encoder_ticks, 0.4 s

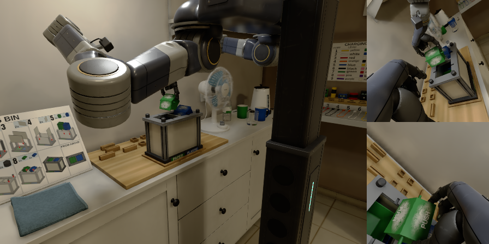R joints 6 100 -90 105 64 -101 93, 423 9 295, 0 -18 -98, 100 -1 0, 46, tips 15 4 125, 16 88 125, 6 44 67, -9 40 59, -20 39 54. L joints 97 79 -70 105 133 -85 -59, 341 287 354, 9 -29 -95, -29 90 -31, 63, tips 15 7 124, 16 -100 126, 7 -43 74, -10 -40 66, -22 -39 60. Torso joints 667. Base. Camera -317 658 449, 69 -67 -27, -70 -71 -2
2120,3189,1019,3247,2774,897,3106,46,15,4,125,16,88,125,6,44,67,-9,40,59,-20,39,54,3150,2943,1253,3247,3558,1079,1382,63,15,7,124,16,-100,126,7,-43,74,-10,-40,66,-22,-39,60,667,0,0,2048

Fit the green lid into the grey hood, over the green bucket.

2065,3172,984,3215,2761,896,3122,32,16,34,122,17,59,122,6,44,67,-10,40,60,-20,38,54,3150,2943,1254,3248,3559,1080,1383,63,15,7,124,16,-100,126,7,-43,73,-10,-41,66,-21,-39,59,667,0,0,2048
